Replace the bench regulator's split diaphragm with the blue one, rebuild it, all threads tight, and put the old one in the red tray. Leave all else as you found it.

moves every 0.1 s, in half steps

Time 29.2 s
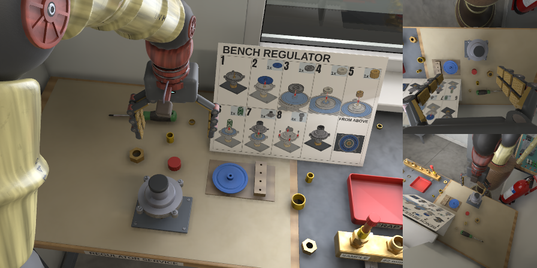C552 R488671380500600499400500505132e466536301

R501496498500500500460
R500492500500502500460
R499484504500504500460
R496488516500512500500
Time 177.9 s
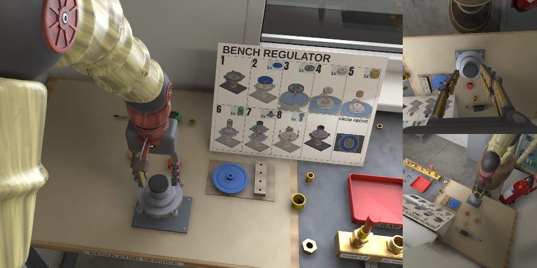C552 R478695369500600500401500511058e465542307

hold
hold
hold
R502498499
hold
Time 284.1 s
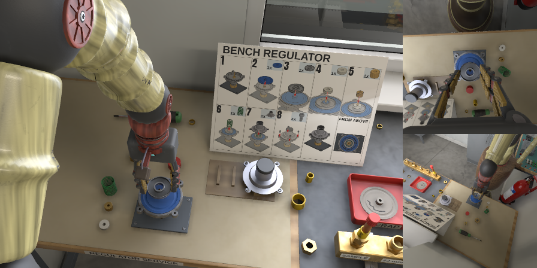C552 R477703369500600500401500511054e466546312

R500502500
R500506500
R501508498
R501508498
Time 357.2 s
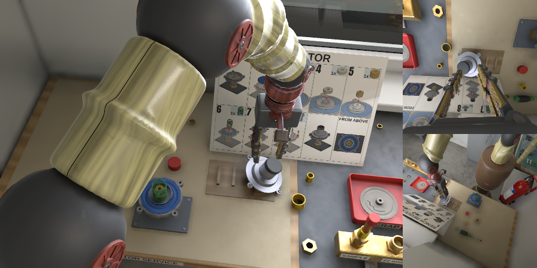C552 R541702393500600501400500501039e498561328

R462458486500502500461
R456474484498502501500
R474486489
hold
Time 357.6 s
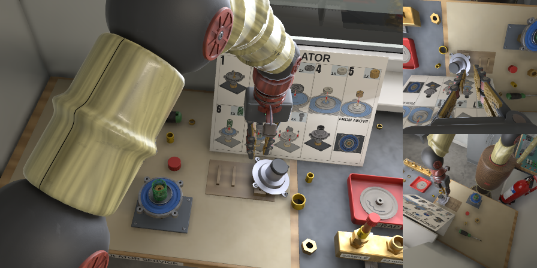C552 R534697390500600500400500502018e493556324

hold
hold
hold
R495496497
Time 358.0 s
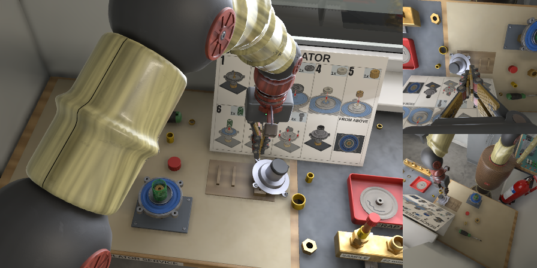C552 R535697390500600500400500502000e493556325

R501498498501500502540
R513506500500502506540
R528514502501506510540
R543524504501510516540
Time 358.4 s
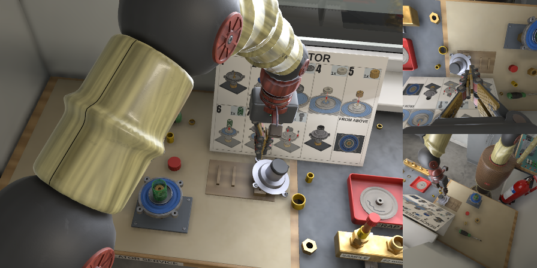C552 R537699391496600500400496504000e497559326

R553528503500510521540
R557532504501512525540
R556532504503512524540
R547530503502510520536
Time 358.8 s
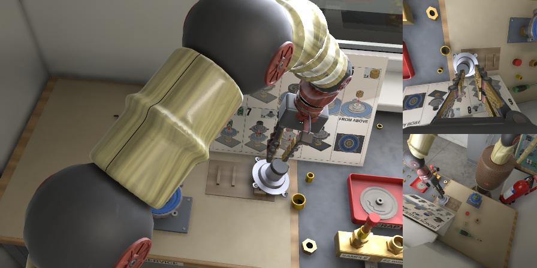C552 R549705392479598501403479512031e511570330

R532530503502508514500
R513528502502504508500
R502526499501502504500
R496518499
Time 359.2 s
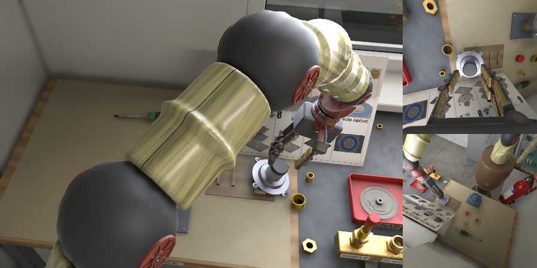C552 R553712393472596502405472515058e518577332

R496512499
hold
hold
hold
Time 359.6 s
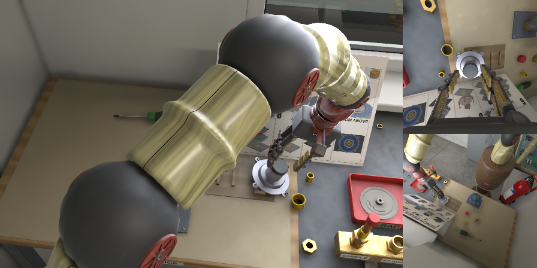C552 R553714393472596503405472515058e518579333

hold
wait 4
R493508498
R487522500
R484534501
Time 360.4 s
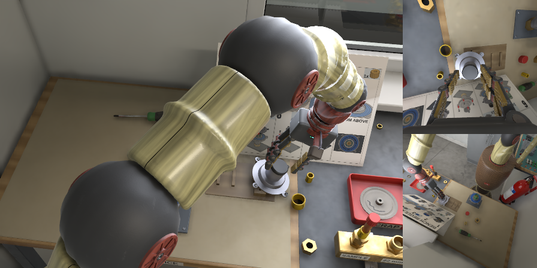C552 R552718393472596502405472515058e518580333

R487532500
R491524498
R493514498
R495504497
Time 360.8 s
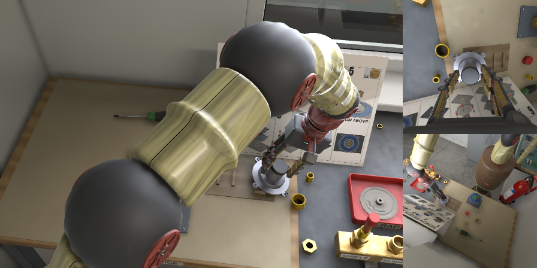C552 R550723394472596503405472515058e519583335

hold
hold
R498496499500502500460
R498498499500502500460
R498498499500500500460
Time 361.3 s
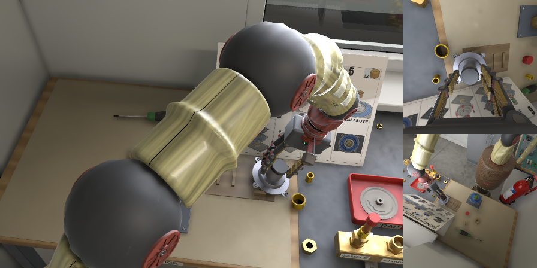C552 R550723393472596503405472516058e519583335

hold
R499496498500500500460
R499496498500500500460
R498496499500500500490
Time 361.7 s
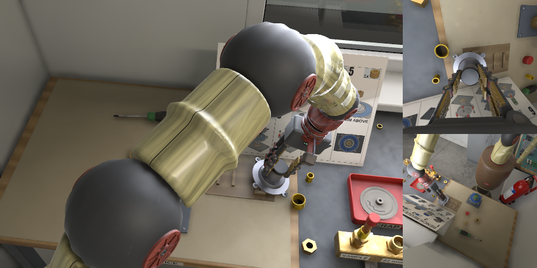C552 R550723393472596503405472516044e519583335

R498496499500500500490
R497496497500500500490
hold
hold
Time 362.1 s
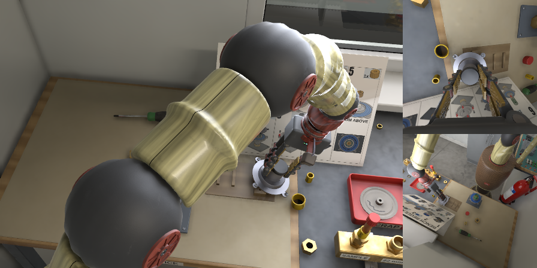C552 R550723393472596502405472516043e519583335

hold
hold
R498490499
R498484499499500498500
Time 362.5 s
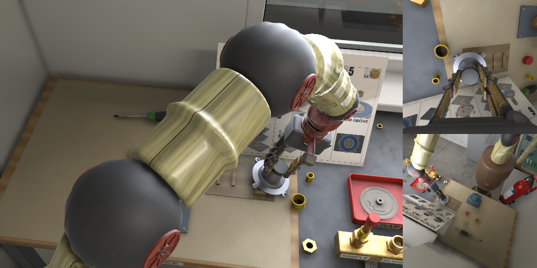C552 R550723393472596502405472516043e519583335

R494478500500498492500
R489476499500498487500
R487472498499498484500
R486470496499498482500
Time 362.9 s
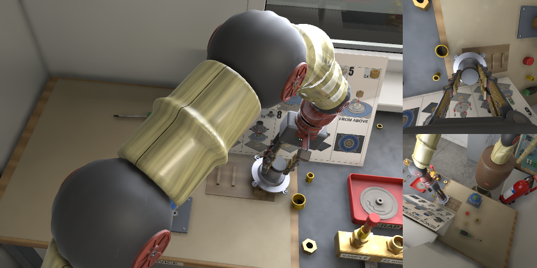C552 R548719393479598502403479515043e514578334

R485470498499498482500
R485474498499496482500
R484476496499496482500
R484476496497498482500
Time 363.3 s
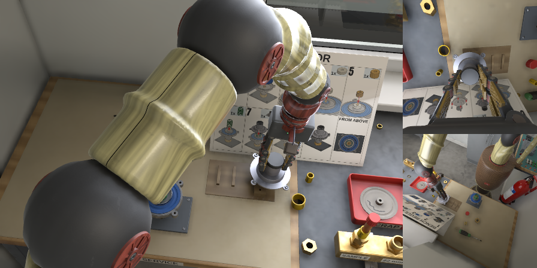C552 R546715393492600501401492512043e506571333

R489478497498498486500
R493482498499498490500
R495490497
hold
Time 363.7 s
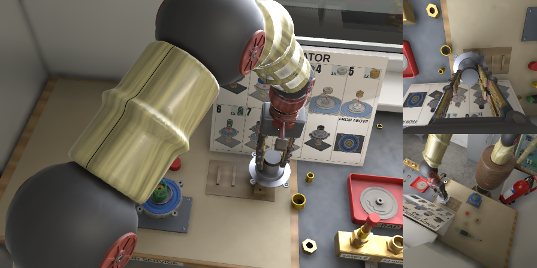C552 R544712393500600500401500511043e502567332

hold
hold
hold
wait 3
R499476498
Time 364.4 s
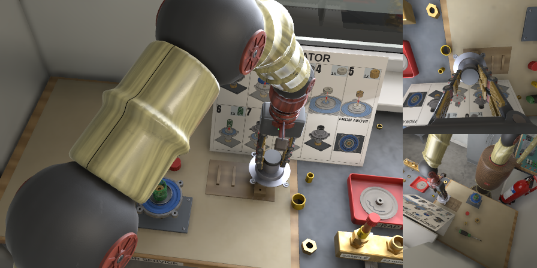C552 R544712393500600500401500511043e502567332

R498454499
R495434497
R488434493
R474444489
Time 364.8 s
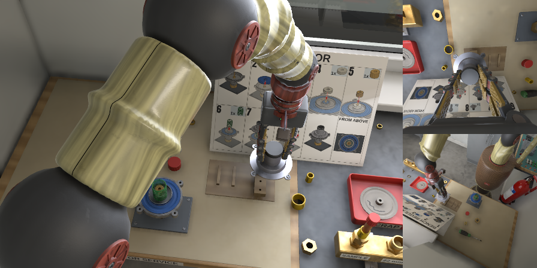C552 R544701393500600500401500511043e499561328

R456462484
R432474476
R414478471
R402478464
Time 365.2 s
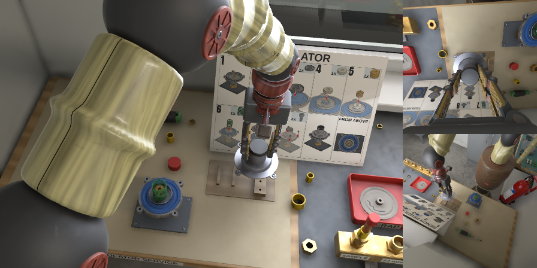C552 R531696388501600500401501512043e491554322

R395476462
R392478461
R393476463
R393478463
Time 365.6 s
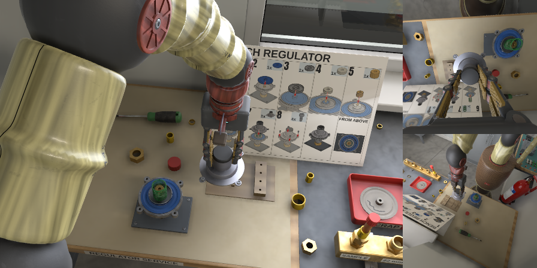C552 R510692381501600500401501511043e479547314

R392478461
R397478464
R405478468
R418482470
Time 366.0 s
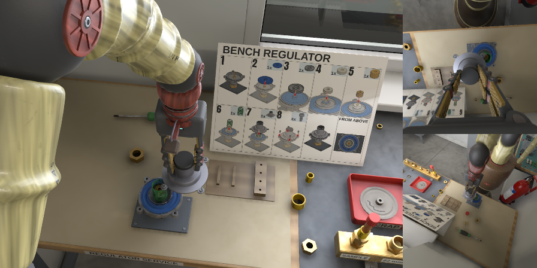C552 R489688374501600500401501511043e469541305

R432486474
R449492482
R465500487501502502500
R481508493
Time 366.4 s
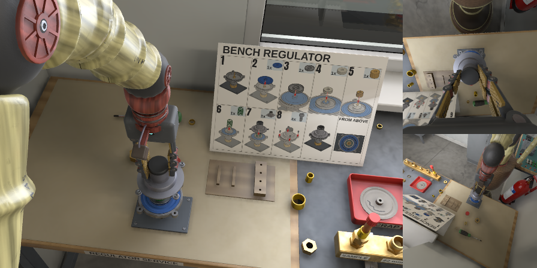C552 R478687370501600500401501512043e464540301

R492510494
R499506496
hold
hold
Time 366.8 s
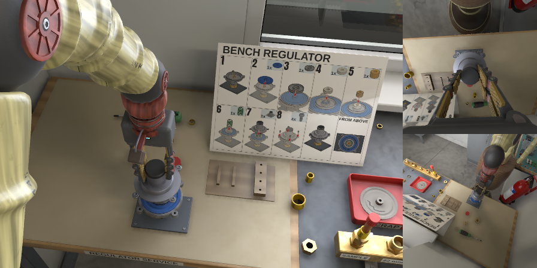C552 R477689369500600500401500512043e464540302

hold
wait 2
R504496499
hold
hold
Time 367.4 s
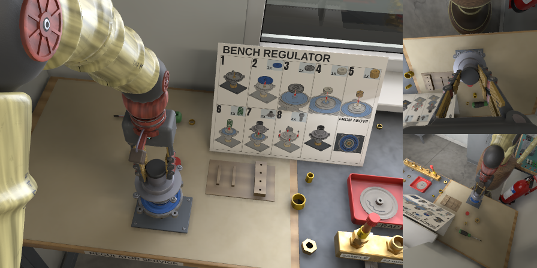C552 R477689369500600500401500512043e464540302

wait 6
R501498498
R501502498
R501508498
R499508498
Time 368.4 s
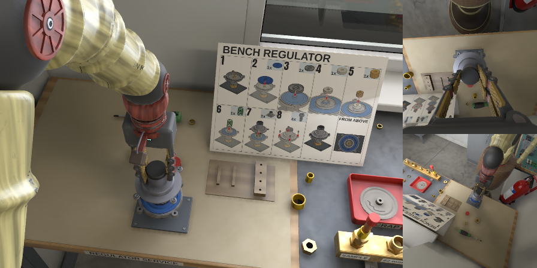C552 R477691369500600500401500512043e464541303

R499508498
R501508498
R501508498
R501508498
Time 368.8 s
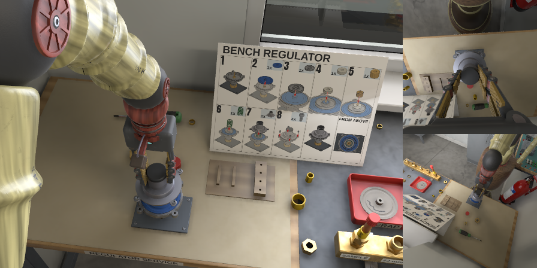C552 R477693369500600501401500512043e465542305

R501508498
R501508498
R499508498
R499508498
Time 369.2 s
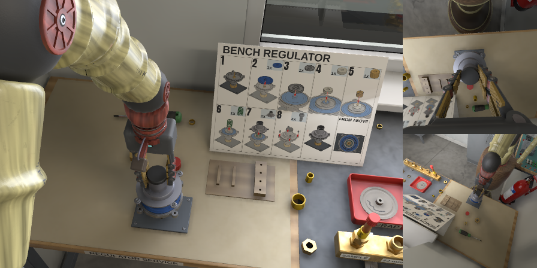C552 R477696369500600500401500512043e465543306

R499508498
R502506499
R501506498
R501508498
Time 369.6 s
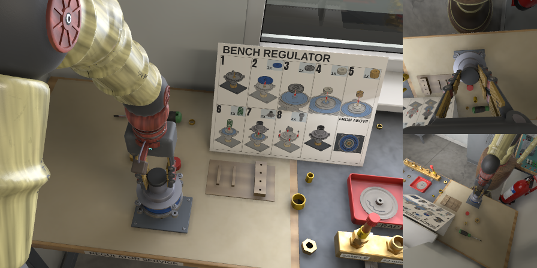C552 R477698369500600500401500512043e465544308

R499508498
R500508500
R501506498
R501508498
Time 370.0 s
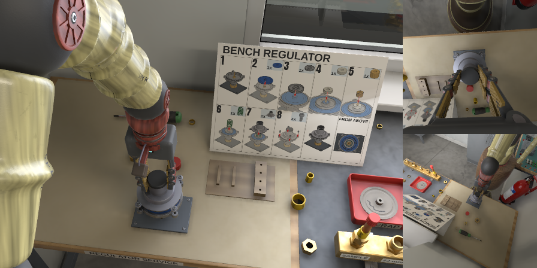C552 R477700369500600500401500512043e465545310

R501508498
R499506498498500501500
hold
hold
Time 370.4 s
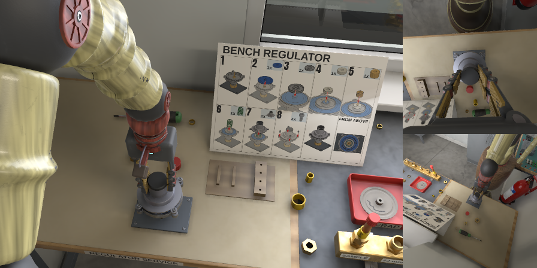C552 R477702369500600500401500512043e466546312

R501496498
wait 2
R501498498
R501500498
R501502498
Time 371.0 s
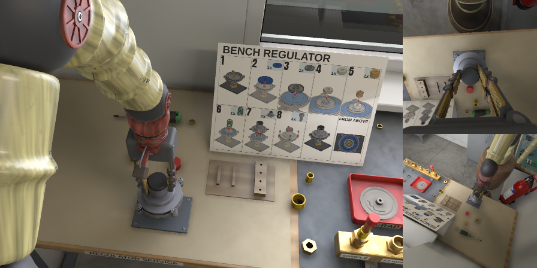C552 R477702369500600500401500512043e466546312

R501502498
hold
hold
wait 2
R499500498
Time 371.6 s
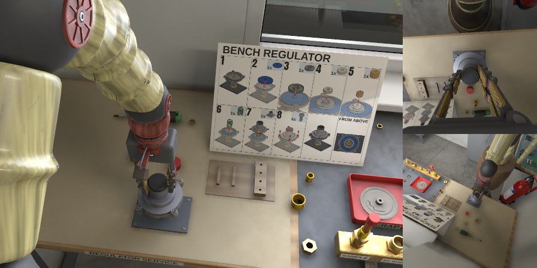C552 R477703369500600500401500512043e466546312

R499504498
R501508498
R501504498
R501496498
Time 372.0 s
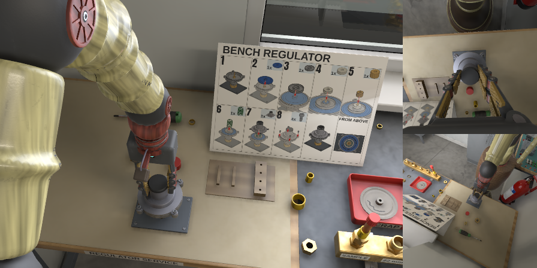C552 R477704369500600500401500512043e466547313

hold
hold
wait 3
R499496498500500500515
hold
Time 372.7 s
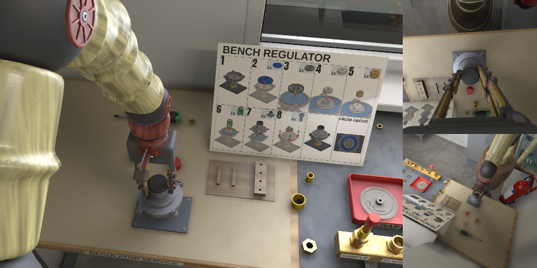C552 R477704369500600500401500512043e466547313

hold
R501496498
R501496498
hold
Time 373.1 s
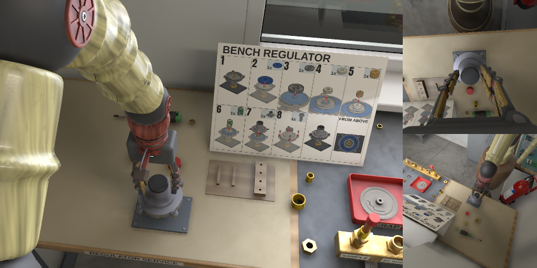C552 R477704369500600499401500512058e466547313

hold
hold
R501482498502498499522
R501468498
R499456498
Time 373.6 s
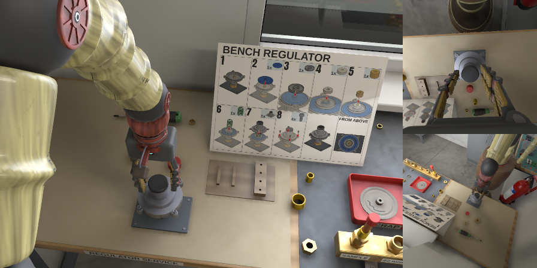C552 R477700369501600500401500511059e466545311

R499456498
R499462498
R502472499
R501484498
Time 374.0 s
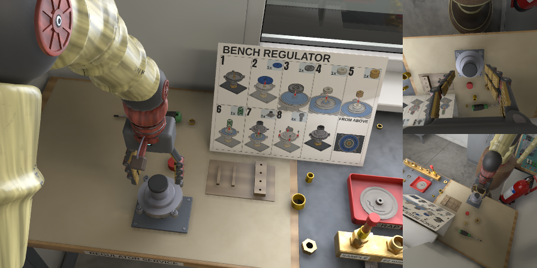C552 R477694369501600500401501511080e465542306

R501494498
hold
hold
hold
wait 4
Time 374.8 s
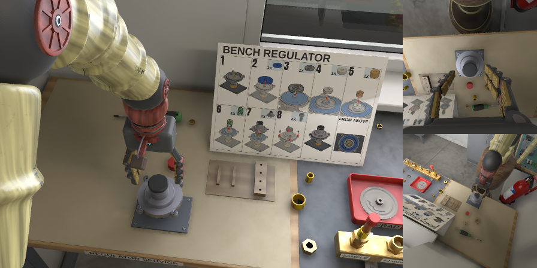C552 R477694369501600500401500511080e465542305

R501488504501498502470
R501480510501494502500
R499486525500484500500
R499502540500474500500
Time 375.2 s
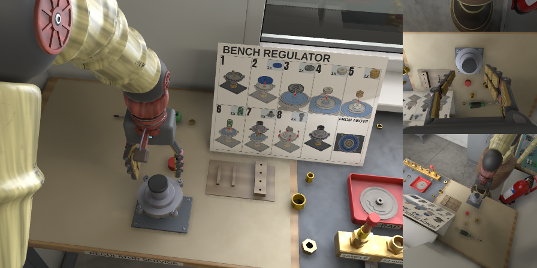C552 R477692373500600500400500504078e465542306

R497518559500464500500
R497526576500454500500
R495532589502446499500
R495534595502440499500
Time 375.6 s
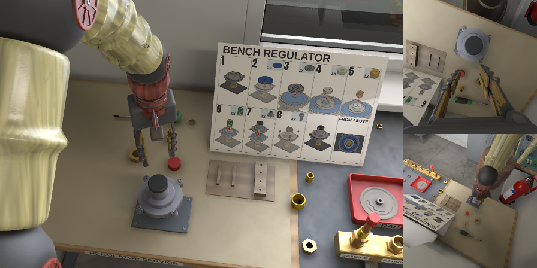C552 R476698389500600499405500470050e466548319

R494534598502438499500
R494534600502438499500
R496534599504438501500
R496536599502438501500
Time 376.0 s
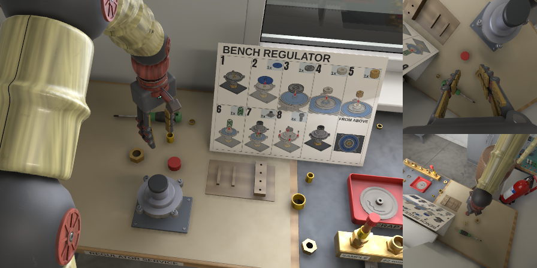C552 R474706410500600499427499432050e466559336

R496536599502438501500
R494534600504438499500
R495532595504440499500
R496530591504444499500
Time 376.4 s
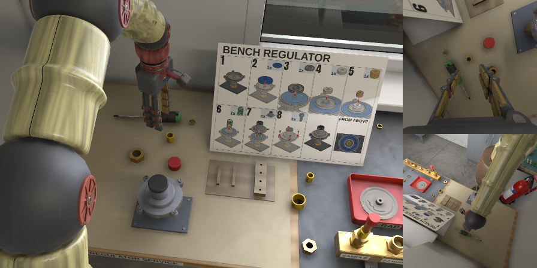C552 R473714431500600499462499407050e466573351

R495528581502450501500
R496524570502456501500
R498520551502466501500
R500520534504478501500
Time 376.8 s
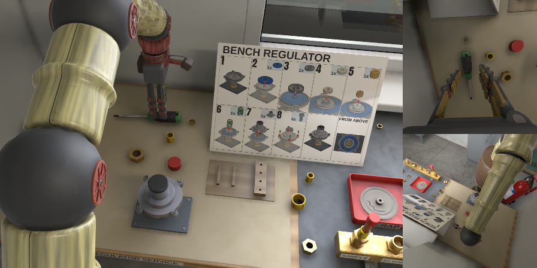C552 R472720444500600499490499400050e466585360

R501516516502488501500
R500512506502494499500
R502506501
hold
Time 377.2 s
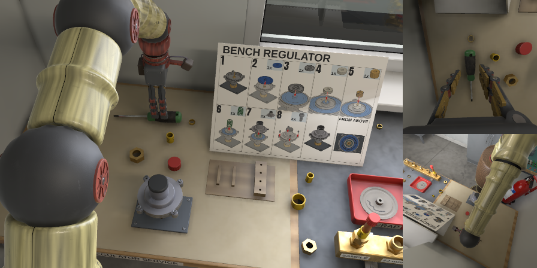C552 R472723446500600500494500400050e465588363

hold
hold
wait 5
R503484497
R507474496
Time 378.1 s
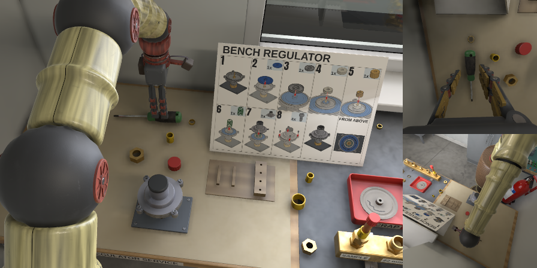C552 R472721446500600500494500400050e466588362

R517480493
R522498491500502500500
R517512493
R508514498
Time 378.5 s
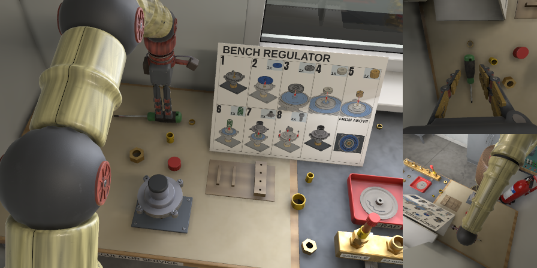C552 R476721445500600500493500400050e467587362

R501508498
R501500498
hold
hold
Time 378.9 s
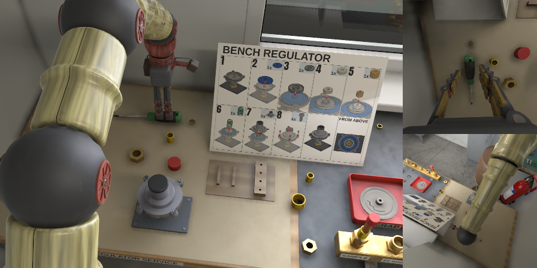C552 R476722445500600500493500400050e467588362

hold
R501512498
R501528498
R501540498
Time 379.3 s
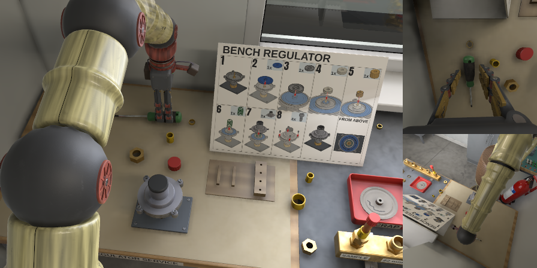C552 R476727445500600500493500400050e468590363

R500538500
R501530498
R501520496
hold
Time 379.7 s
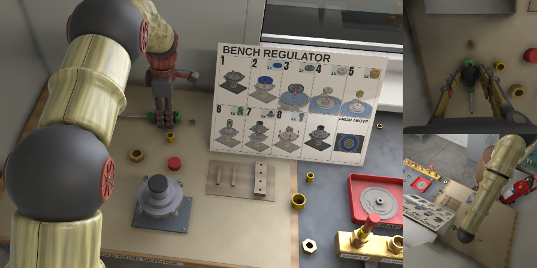C552 R476733445500600500493500400050e468594365

hold
R501496498500500500476
R501498498
hold
R499498498
